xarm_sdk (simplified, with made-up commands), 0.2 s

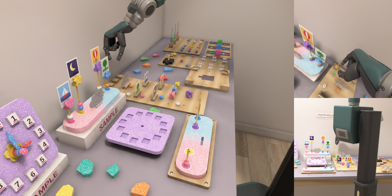R 618 -380 988, 11 21 -97, 92 -40 1, 10, tips 15 29 124, 15 65 126, 6 44 74, -10 40 66, -21 39 60. Base. Camera 669 381 1255, -20 -83 -52, -97 23 1
arm.set_servo_cartesian([618.2, -380.0, 987.8, 179.2, -13.7, 66.7])
arm.set_gripper_position(88)
arm.move_thumb(14.9, 29.3, 124.1)
arm.move_index(15.5, 64.8, 125.7)
arm.move_middle(6.2, 43.7, 74.1)
arm.move_ring(-9.7, 40.1, 66.1)
arm.move_little(-21.5, 38.9, 59.6)
base.move(0.0, 0.0, 0.0)

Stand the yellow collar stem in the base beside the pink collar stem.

arm.set_servo_cartesian([659.9, -395.7, 977.8, 179.0, -14.7, 66.3])
arm.set_gripper_position(89)
arm.move_thumb(14.7, 29.1, 124.1)
arm.move_index(15.3, 64.5, 125.6)
arm.move_middle(6.2, 43.8, 74.3)
arm.move_ring(-9.7, 40.1, 65.9)
arm.move_little(-21.3, 38.9, 59.0)
base.move(0.0, -0.1, 0.0)
